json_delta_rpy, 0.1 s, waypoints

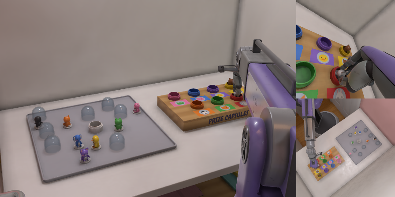R 334 -741 74, -2 -14 -99, 36 -92 12, 10, tips 15 34 122, 23 61 123, 6 58 123, -8 29 69, -17 31 61. Base. Camera 60 447 605, 44 -78 -43, -87 -49 0

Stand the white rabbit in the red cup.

{"arm": {"position": {"x": 0.1, "y": 0.3, "z": -1.1}, "rotation": {"roll": 0.0, "pitch": 0.0, "yaw": 1.0}, "grip": 0.00, "thumb": {"thumb_x": 0.0, "thumb_y": 0.5, "thumb_z": 0.0}, "index": {"index_x": 0.2, "index_y": -1.4, "index_z": -0.4}, "middle": {"middle_x": 0.0, "middle_y": -1.5, "middle_z": 0.0}, "ring": {"ring_x": -0.3, "ring_y": 0.1, "ring_z": -1.4}, "little": {"little_x": 0.7, "little_y": 0.1, "little_z": 1.0}}, "base": {"forward": 0.2, "left": 0.0, "turn_left": 0.1}}
